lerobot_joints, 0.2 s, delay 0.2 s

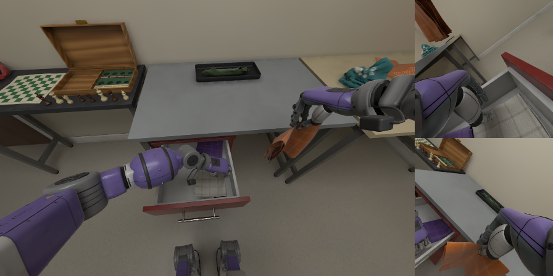R joints 97 97 -68 143 66 -53 40, 401 -273 973, 8 2 -100, 96 26 9, 0, tips 11 36 125, 22 49 125, 5 53 126, -13 47 121. L joints 69 21 -82 84 73 -37 -42, 387 -86 647, 0 -12 -99, 0 99 -12, 21, tips 15 -29 124, 21 -65 125, 4 -65 125, -13 -65 122. Torso joints 392. Base. Head -5 55. Camera 171 -6 1260, 57 -5 -82, -9 -100 0
{"right_j1.pos": 96.6, "right_j2.pos": 96.9, "right_j3.pos": -67.5, "right_j4.pos": 142.6, "right_j5.pos": 65.7, "right_j6.pos": -53.3, "right_j7.pos": 40.5, "right_grip.pos": 0, "right_thumb_x.pos": 10.9, "right_thumb_y.pos": 36.4, "right_thumb_z.pos": 124.6, "right_index_x.pos": 21.7, "right_index_y.pos": 49.0, "right_index_z.pos": 125.3, "right_middle_x.pos": 5.4, "right_middle_y.pos": 53.5, "right_middle_z.pos": 126.4, "right_ring_x.pos": -12.9, "right_ring_y.pos": 47.1, "right_ring_z.pos": 121.3, "left_j1.pos": 68.9, "left_j2.pos": 21.4, "left_j3.pos": -81.7, "left_j4.pos": 83.6, "left_j5.pos": 72.6, "left_j6.pos": -36.9, "left_j7.pos": -41.7, "left_grip.pos": 22, "left_thumb_x.pos": 14.6, "left_thumb_y.pos": -28.9, "left_thumb_z.pos": 124.3, "left_index_x.pos": 21.2, "left_index_y.pos": -64.9, "left_index_z.pos": 124.9, "left_middle_x.pos": 3.9, "left_middle_y.pos": -65.4, "left_middle_z.pos": 125.5, "left_ring_x.pos": -12.7, "left_ring_y.pos": -64.8, "left_ring_z.pos": 121.8, "t1.pos": 391.8, "forward.pos": 0.0, "left.pos": 0.0, "turn_left.pos": 0.0, "pan.pos": -4.9, "tilt.pos": 54.9}

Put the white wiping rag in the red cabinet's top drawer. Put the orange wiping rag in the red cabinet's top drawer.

{"right_j1.pos": 96.6, "right_j2.pos": 96.8, "right_j3.pos": -67.5, "right_j4.pos": 142.6, "right_j5.pos": 65.7, "right_j6.pos": -53.4, "right_j7.pos": 40.5, "right_grip.pos": 0, "right_thumb_x.pos": 18.8, "right_thumb_y.pos": 69.1, "right_thumb_z.pos": 109.4, "right_index_x.pos": 18.7, "right_index_y.pos": 31.1, "right_index_z.pos": 116.6, "right_middle_x.pos": 5.1, "right_middle_y.pos": 43.1, "right_middle_z.pos": 120.8, "right_ring_x.pos": -12.8, "right_ring_y.pos": 47.7, "right_ring_z.pos": 121.2, "left_j1.pos": 73.9, "left_j2.pos": 32.5, "left_j3.pos": -78.8, "left_j4.pos": 104.4, "left_j5.pos": 64.7, "left_j6.pos": -48.0, "left_j7.pos": -23.1, "left_grip.pos": 22, "left_thumb_x.pos": 14.6, "left_thumb_y.pos": -29.0, "left_thumb_z.pos": 124.3, "left_index_x.pos": 21.2, "left_index_y.pos": -64.8, "left_index_z.pos": 124.9, "left_middle_x.pos": 3.9, "left_middle_y.pos": -64.5, "left_middle_z.pos": 125.5, "left_ring_x.pos": -12.9, "left_ring_y.pos": -64.6, "left_ring_z.pos": 121.8, "t1.pos": 391.8, "forward.pos": 0.0, "left.pos": -0.1, "turn_left.pos": 0.0, "pan.pos": -4.9, "tilt.pos": 54.9}
